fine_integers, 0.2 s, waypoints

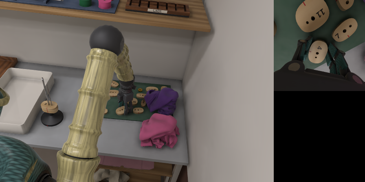R 760 -277 29, 0 0 -100, -74 -68 0, 54. Base. Camera -204 -416 1058, 74 6 -67, 15 -99 8
76000,-27690,2877,28765,-12609,3,5354,0,0,0

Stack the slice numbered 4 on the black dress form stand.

75846,-27455,5041,28821,-12484,-3,4543,2,3,1
